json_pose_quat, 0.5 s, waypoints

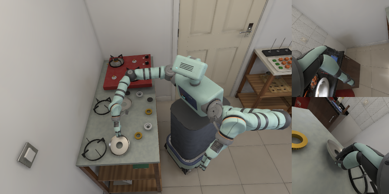R 648 -105 58, 7 11 -99, 50 85 12, 0, tips 13 35 103, 19 47 105, 4 46 105. L 400 427 385, 0 0 -100, -97 -26 0, 81, tips 13 10 103, 18 -89 104, 3 -90 105. Base. Camera 723 579 1118, -29 -62 -73, -85 51 -9
{"right": {"position": [0.648, -0.105, 0.058], "rotation": [0.018, 0.263, 0.963, 0.060], "gripper": 0.000, "thumb": [0.013, 0.035, 0.103], "index": [0.019, 0.047, 0.105], "middle": [0.004, 0.046, 0.105]}, "left": {"position": [0.400, 0.427, 0.385], "rotation": [0.001, -0.792, 0.610, 0.000], "gripper": 0.081, "thumb": [0.013, 0.010, 0.103], "index": [0.018, -0.089, 0.104], "middle": [0.003, -0.090, 0.105]}, "base": [0.000, 0.000, 0.000]}

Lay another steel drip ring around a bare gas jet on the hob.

{"right": {"position": [0.674, -0.060, 0.122], "rotation": [0.017, 0.263, 0.963, 0.059], "thumb": [0.014, 0.051, 0.096], "index": [0.018, 0.038, 0.101], "middle": [0.004, 0.037, 0.100]}, "left": {"position": [0.400, 0.428, 0.384]}}
